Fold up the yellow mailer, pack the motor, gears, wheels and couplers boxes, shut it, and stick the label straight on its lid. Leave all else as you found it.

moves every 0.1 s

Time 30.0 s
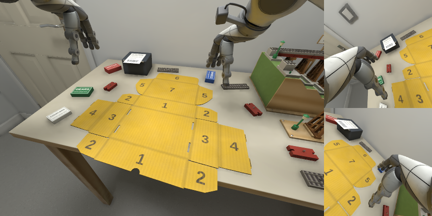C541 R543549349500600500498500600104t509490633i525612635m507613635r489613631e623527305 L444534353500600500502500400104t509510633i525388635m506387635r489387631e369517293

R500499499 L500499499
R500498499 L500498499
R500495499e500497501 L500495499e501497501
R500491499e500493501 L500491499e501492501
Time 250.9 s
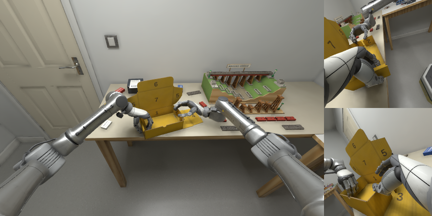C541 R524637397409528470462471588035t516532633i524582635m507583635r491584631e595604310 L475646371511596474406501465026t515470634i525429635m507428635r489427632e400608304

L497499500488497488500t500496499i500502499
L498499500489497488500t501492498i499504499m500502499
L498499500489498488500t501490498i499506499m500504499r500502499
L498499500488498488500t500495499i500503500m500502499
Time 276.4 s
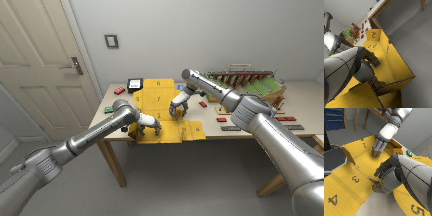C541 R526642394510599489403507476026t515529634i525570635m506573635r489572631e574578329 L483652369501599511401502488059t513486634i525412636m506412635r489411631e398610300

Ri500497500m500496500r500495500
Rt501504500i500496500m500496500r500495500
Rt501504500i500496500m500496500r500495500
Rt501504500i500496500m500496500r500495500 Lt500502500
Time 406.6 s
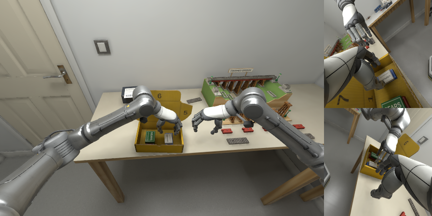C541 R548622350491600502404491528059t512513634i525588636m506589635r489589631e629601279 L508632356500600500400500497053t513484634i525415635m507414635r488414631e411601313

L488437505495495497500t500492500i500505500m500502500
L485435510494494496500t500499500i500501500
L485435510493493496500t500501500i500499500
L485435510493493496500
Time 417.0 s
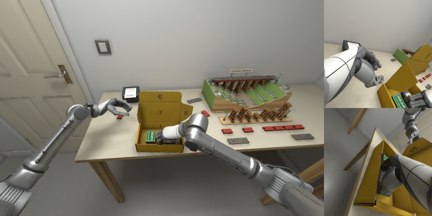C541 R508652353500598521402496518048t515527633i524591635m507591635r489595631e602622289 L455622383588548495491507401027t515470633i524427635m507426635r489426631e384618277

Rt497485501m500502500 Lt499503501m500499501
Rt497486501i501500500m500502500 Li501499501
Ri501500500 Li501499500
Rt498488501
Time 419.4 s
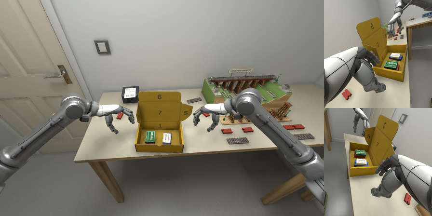C541 R549626360480597488421491561050t513518634i525584635m506584635r489584631e624607281 L454624358533593488424519437070t512492634i525406635m507406635r489405631e370603279

R506496523489510511500 L501500483508512511500
R499496525490509512500 L501500484508512510500
R497496525491509512500 L501500484508511510500
R498497525491509512500 L501500483508511511500
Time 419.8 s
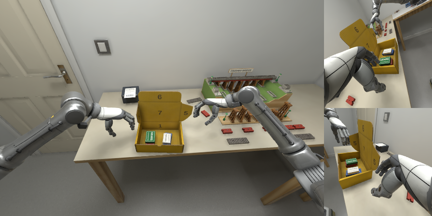C541 R550624372458587476434489575050t513518634i525584635m506584635r489584631e619608287 L454624351514599497411511456070t512492634i525406635m507406635r489405631e368599279

R498497525490510513500 L502500482507512511500
R498498524490510513500 L506501484507512510500
R497498524491509513500 L521504494507510507500
R498498524491509512500 L537506505507508504500
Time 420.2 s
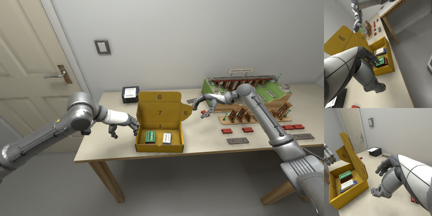C541 R548622383438572470448490585050t513518634i525584635m506584635r489584631e613609293 L460626347501600507404503472070t512492634i525406635m507406635r489405631e369598282

R498500524490509512500 L546508509507508502500
R498500524490510513500 L547509509508509502500
R498499523490510513500 L546508509508509502500
R495499520491509512500 L542509508507507501500
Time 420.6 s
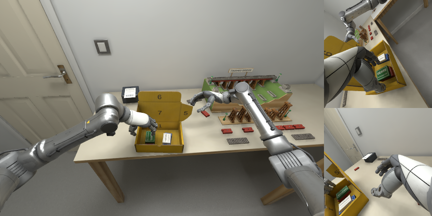C541 R546622392423556470460494591050t513518634i525584635m506584635r489584631e606609298 L478629351499599517401502484070t512492634i525406635m507406635r489405631e383603294

R486499509495506507500 L526518504504504500500
R476499496 L509528500
R471498490 L500532498
R471498490 L498532498501500500500
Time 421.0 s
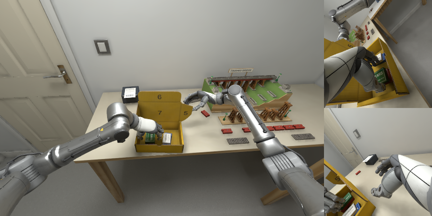C541 R536621393418550471465496594050t513518634i525584635m506584635r489584631e602612298 L485642353500598520401502487070t512492634i525406635m507406635r489405631e390609294

R483500494 L498530499
R495500498 L500526500
L501520500
L500515499
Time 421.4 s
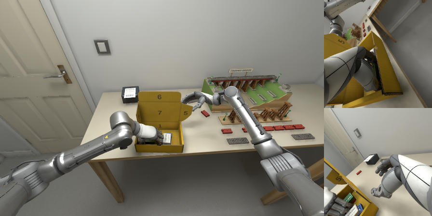C541 R533621393418550471465496594050t513518634i525584635m506584635r489584631e601614298 L485652353500598521401503488069t512492634i525407635m507406635r489405631e391614290

L499509498
Li500498501
Lt500501500
hold
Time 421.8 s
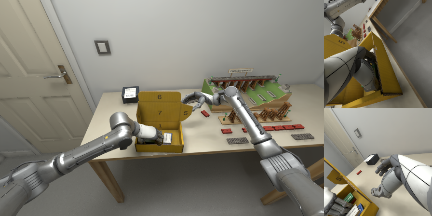C541 R533622393418550472465496594050t513518634i525584635m506584635r489584631e601614299 L485652354501598521401504488069t512492634i524407635m507406635r489405631e391615290

R500499498
R502498486504500500500 Li501497501
R503498474509500500500 Lt500501501
R501498470513498500500
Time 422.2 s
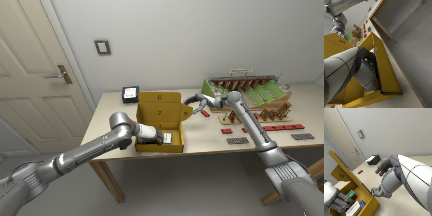C541 R534621386418552476465487593049t513519634i525584635m506584635r489584631e604617293 L485652354501598521401504488069t512492634i524407636m507406635r489405631e391614290

R498499472515495499500 Li501496500
R490503473511491498500t499497501
R482505474505487497500t499494501i500501500m500502500r500501500
R474503479498488497500t498491501i500502500r500502500 Lt500499500i501499500m500501500
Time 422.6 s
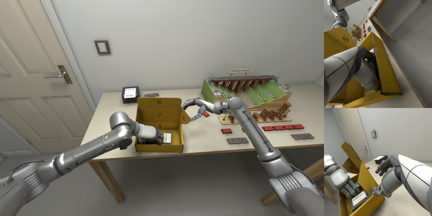C541 R530622376423558474454476585047t514521634i525584635m506584635r489584631e605621286 L485652354501598521401503488069t512492634i524408636m507406635r489405631e391614291

R470500487494492498500t499493501i499500500m500501500r500501500 Lt500494500i500502500m500502500
R477497494494499500500i500499500m500499500 Lt500491500i500503500m500503500
R486494499495505502500t500502500i500499500r500498500 Lt500492500m500502500
R492493501495508502500t501506499i501500500m500497500r500497500 Lt500494500i500502500m500500499
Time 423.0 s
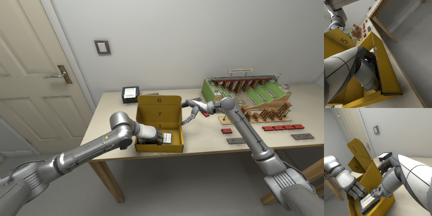C541 R521621372424556468452484586056t512513635i524586635m506584635r489585631e602621288 L485652354500598521401503488067t512492634i524407635m507409635r489405631e391614291

R494493502495509502500t500501499m500495500r500495500 Lt500496500i500501500m500499500
R495494502496509502500 Lt500497500
R495494502496509502500t500507500i500495500m500499500 Lm500499500
R496495502497509501500t501510500m500502500 Lt500498500i501500501m500499500
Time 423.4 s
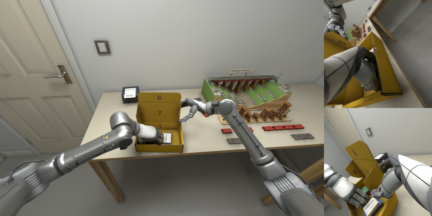C541 R519619373419552474464489593052t513515634i525585635m506581635r489580631e602623286 L485652354500598521401503488068t512492634i524407635m507407635r489405631e391614291

R497494502498509501500t501510500m500501500r500498500
R498494502498509501500t500508499i500495500m500498500r500497500
R498495503498509501500t500506499i500494499r500497500 Lt500499500
R498495503498509501500t500505499i500494499m500496499r500497500 Li500499500
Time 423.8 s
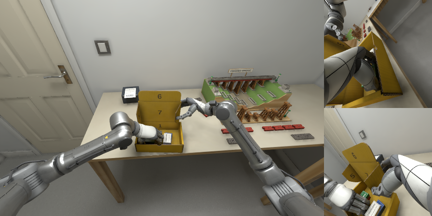C541 R518617375415551484476491597043t514521634i525581635m506580635r489578631e601626283 L485652354501598521401503488068t512492634i524407636m507407635r489405631e391614291

R498494502499509502500t499505499i500495499r500497500
R499494502499509502500t499505500m500497500
R499495501499510501500t499505499r500498500
R498495499499513501500t499505499i500498500
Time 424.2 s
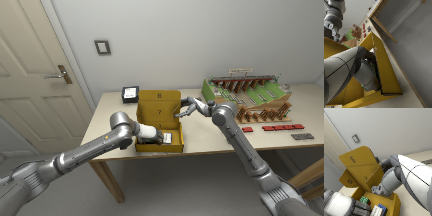C541 R517615376413549495491493599037t514524634i525578635m506577635r489575631e597630280 L485652354501598521401503488069t512492634i524407635m507407635r489405631e391614291

R498495498500515501500t498505499i500497500m500498500r500498500
R499497498500510501500t498504500i500497500
R499498499t498504500i500496500m500498500r500498500
Rt498505500i500496500m500498500
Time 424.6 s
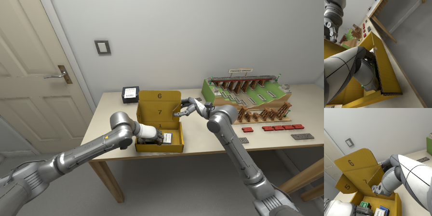C541 R517614376413548505502493600034t515526634i525576635m506575635r489574631e592635276 L485652354501598521401503488069t512492634i524407635m507407635r489405631e391614291

Rt498507499i500495500m500497500
Rt498509498i500495499m500496499r500498500
Rt497510498i500494499m500495499
Rt497510498i499493499m500495499
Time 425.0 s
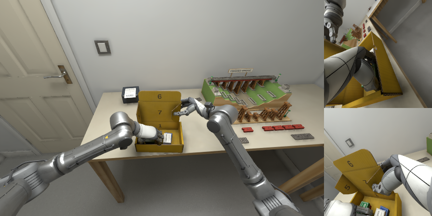C541 R517613376412548505502493600025t515531633i525572635m506572635r489572631e592635276 L485652354501598521401503488069t512492634i524407635m507407635r489405631e391614291

Rt497510498i499493499m500495499r500498500
Rt496510498i499493499m500495499
Rt496510497i500493498m500494499r500498499
Rt495511497i500492498m500494499r500498499
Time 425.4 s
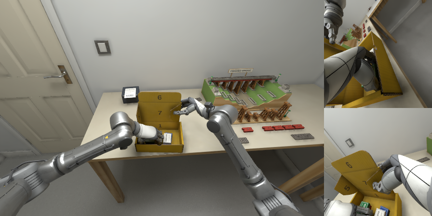C541 R517613376412548505502493600015t516536633i525568634m506568634r489570631e591635276 L485652354501598521401503488069t512492634i524407635m507407635r489405631e391614291

Rt495511497i499492498m500494499
Rt495511497i499492498m500494498
Rt494511497i499492498m500494498
Rt494511496i499492498m500493498r500499500
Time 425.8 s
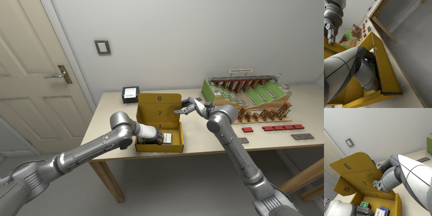C541 R517614376412548505502493600005t517542632i524563634m507564634r489569630e591635276 L485652354501598521401503488069t512492634i524407635m507407635r489405631e391614291

Rt493511496i499492498m500493498
Rt493511495i499492497m500493498
R501500499t493513495i499491497r500499500 L498503499501499501500
R501502499t492514494m499493497 L499490497504499501500
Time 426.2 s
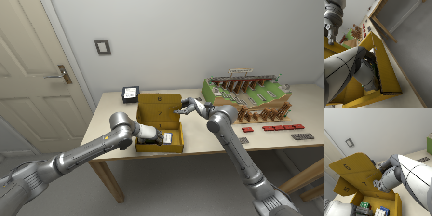C541 R517614376412548505502493600003t517542632i524561634m507562634r489568630e591635275 L485652353500597523401503488068t512491634i524406635m507407635r489405631e391614290

R501503499t492516494i499490497m499493497r500498500 L500477497508499500500e498501496
R501504498t492517493i499490496m499492497 L501468496513500500500t500501500m500499500e497502494
Rt492518493i499489496r500498500 L500467495516500500500
R500504499t491519492i498488495m500491496r500498500 L500467494517500500500
